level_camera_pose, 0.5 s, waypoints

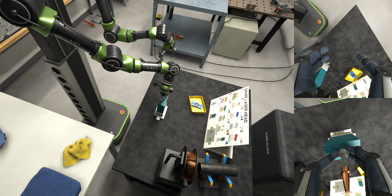R 144 869 585, 2 100 4, 42 -4 90, 18, tips 0 -19 145, 12 16 145, -12 17 146. L 181 800 916, 0 100 0, 92 1 39, 70, tips 0 44 145, 12 -43 147, -12 -43 147. Base. Camera 1054, 3 83 56, 100 -4 0
R536717396502600504542496590018t500500500i500500500m500500500 L545700479500600500592501539070t500500500i500500500m500500500 B500500500

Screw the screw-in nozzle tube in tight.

R536717396510600500598490481003t500521491i500487495m500483493 L546700479499600499592501539070
